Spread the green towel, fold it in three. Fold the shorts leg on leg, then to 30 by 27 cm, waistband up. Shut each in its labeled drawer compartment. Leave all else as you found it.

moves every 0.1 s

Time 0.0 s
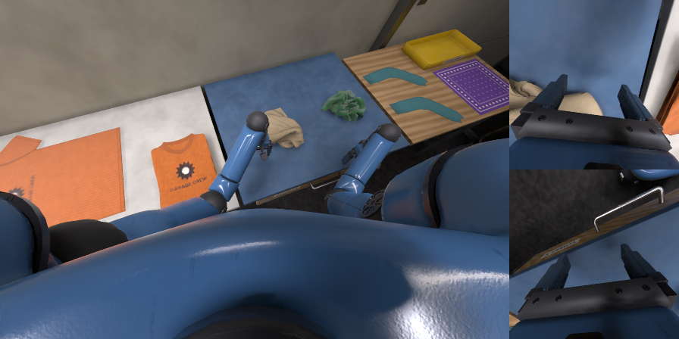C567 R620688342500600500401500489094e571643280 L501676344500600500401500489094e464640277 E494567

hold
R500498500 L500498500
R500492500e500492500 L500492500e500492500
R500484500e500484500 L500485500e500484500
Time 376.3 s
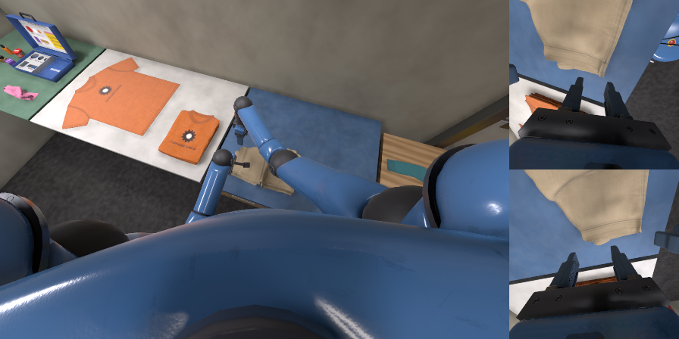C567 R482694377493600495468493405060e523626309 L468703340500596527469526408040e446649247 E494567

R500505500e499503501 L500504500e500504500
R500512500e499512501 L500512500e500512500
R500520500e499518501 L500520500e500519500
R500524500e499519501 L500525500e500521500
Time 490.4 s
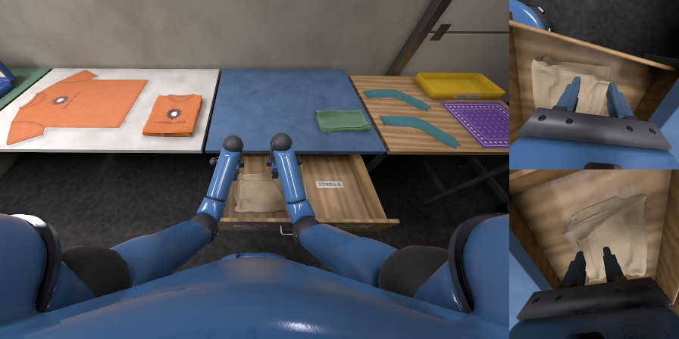C557 R523675358500600505495505400034e543644283 L473682361492600503493497600050e456642284 E500557

L492515504499498506500
L494515504499499504500
L494516503500500502500
L495517502500500501500
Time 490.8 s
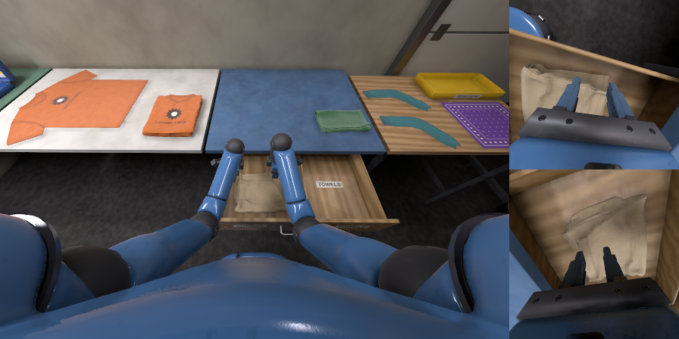C557 R523675358500600505495505400034e543644283 L469689363484599501491498600050e457642286 E500557

L496517502
L497517502499500501500
L497518501
L498518501
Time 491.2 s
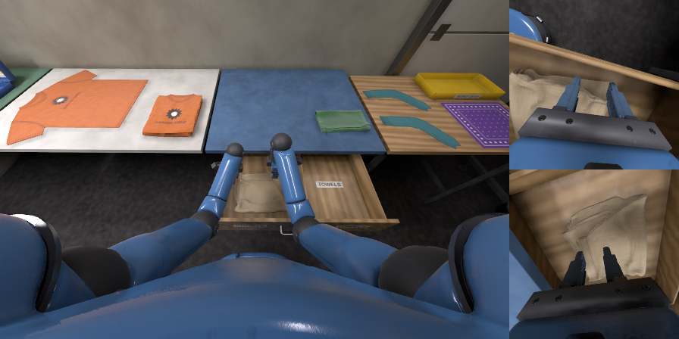C557 R523675358500600505495505400034e543644283 L468697364483599500491499600050e456641287 E500557

L500518500
L500517500
L500516500
L500513500
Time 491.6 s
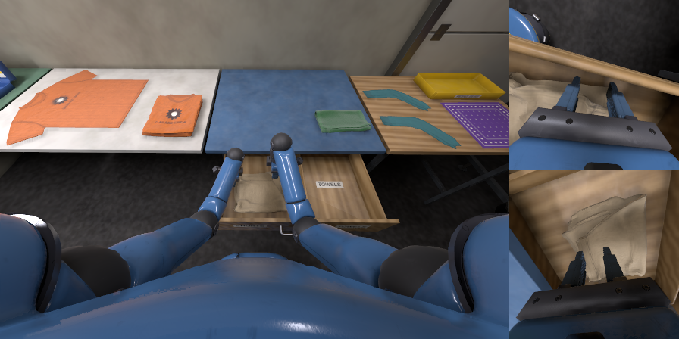C557 R523675358500600505495505400034e543644283 L467707364483599500491499600050e457641287 E500557

L500510500
L500505500
hold
hold
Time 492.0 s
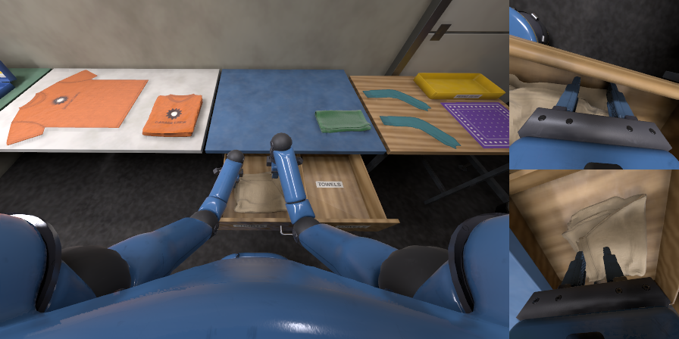C557 R523675358500600505495505400034e543644283 L467709364483599500491499600050e457641287 E500557

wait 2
L500500500
L500501500
L500502500
hold
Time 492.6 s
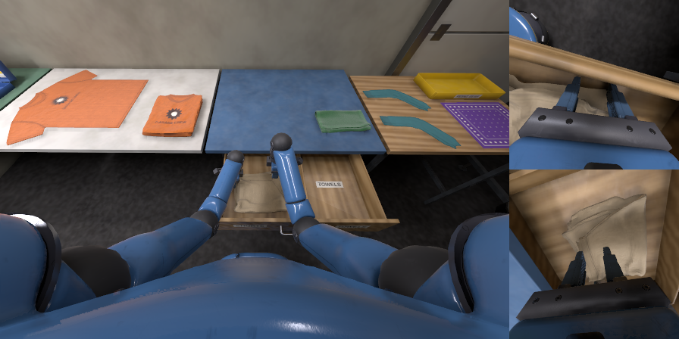C557 R523675358500600505495505400034e543644283 L467710364483599500491499600050e457641287 E500557

L500501500
L500501500
L500501499
hold
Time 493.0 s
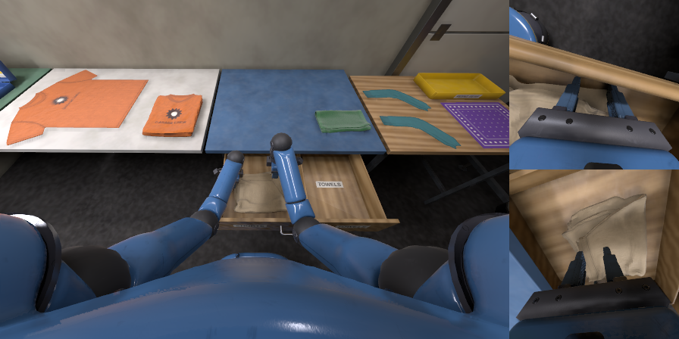C557 R523675358500600505495505400034e543644283 L467710364483599500491499600050e457641287 E500557

L501501500
L502501500500501500500
L504500500500502500500
L505501500500503500500
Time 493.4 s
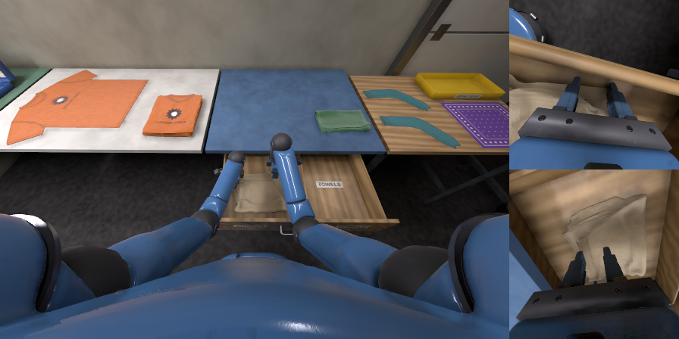C557 R523675358500600505495505400034e543644283 L469711364483599500493499600050e457641287 E500557

L505501500500503500500
L504501500500502500500
L504501500500502500500
L504502500500503500500
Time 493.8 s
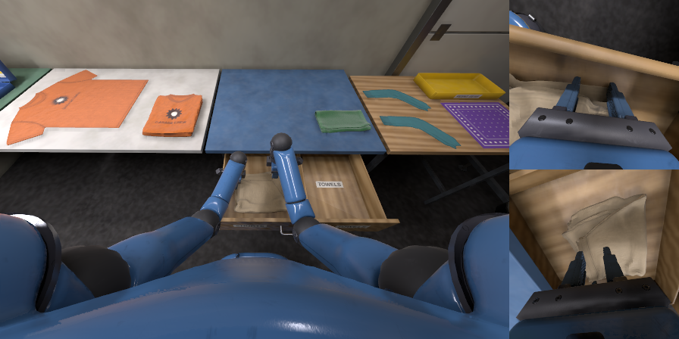C557 R523675358500600505495505400034e543644283 L470711364483599501497499600050e458641288 E500557

L504502500500503500500
L505502499500502500500
L505502499500502500500
L505503499500503500500
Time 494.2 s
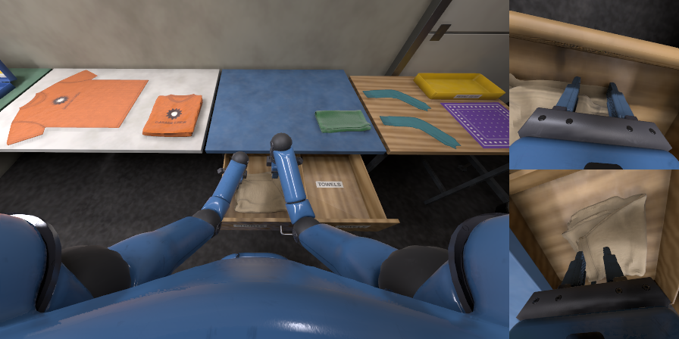C557 R523675359500600505495505400034e543644283 L472712364483598502501499600050e459640288 E500557

L504503500
hold
hold
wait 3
L500496499
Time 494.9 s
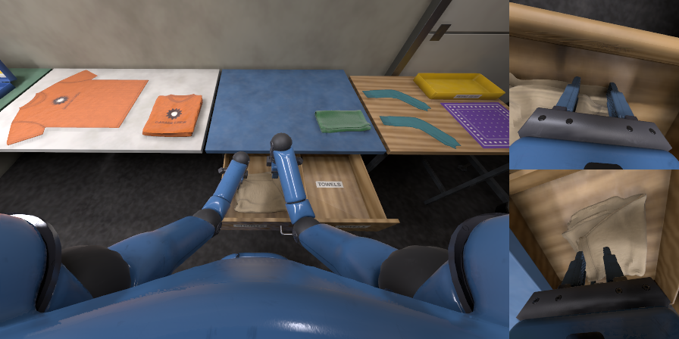C557 R523675359500600505495505400034e543644283 L473712365483598502502499600050e459640289 E500557

L499490498
L499483498
L499477498501499499510
L500474499502498497500
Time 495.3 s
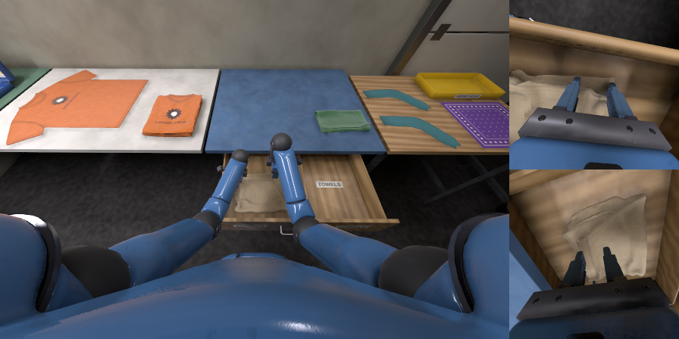C557 R523675358500600505495505400034e543644283 L473704363483599502502498600050e458641286 E500557

L501474499503498496500
L503475498503499495500
L504475497503499495500
L504475497503498495500
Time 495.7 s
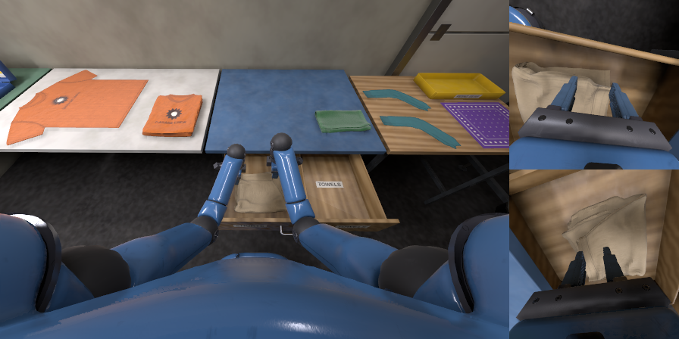C557 R523675358500600505495505400034e543644283 L474694363490599506500493600060e456643282 E500557

L505475497503498495500
L506475496503498495500
L507476495503498495500
L506481496503499496500
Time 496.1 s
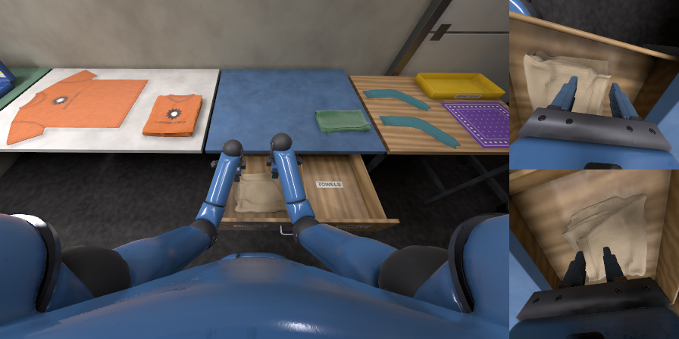C557 R523675358500600505495505400034e543644283 L476683361497599511496488599060e456645280 E500557

L505487497502500498500
L503493499501500499500
hold
hold
hold
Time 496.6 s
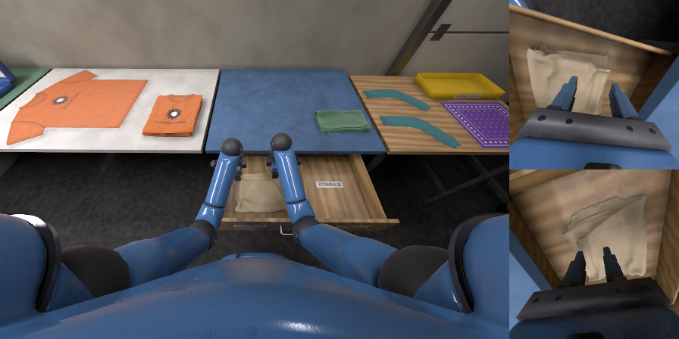C557 R523675358500600505495505400034e543644283 L478678360500599514495486599060e456645279 E500557

hold
R500491503503500500540 L499489502502500500515
R499481508507500500540 L499477506505499500500
R498473515511500500540 L500467512508499500500
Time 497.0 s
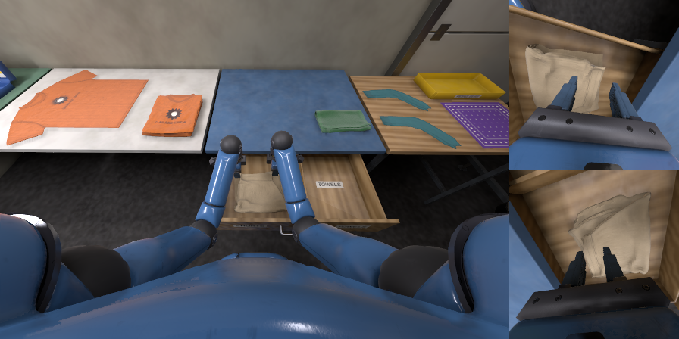C557 R523671360500599510495510401034e542644283 L477673362500598518494482598060e456645280 E500557

R498468521514500500540 L500462517509500500500
R499468525514500500540 L499464521509500500500
R499473527512500500528 L499469524508500500500
R499477529 L500475527
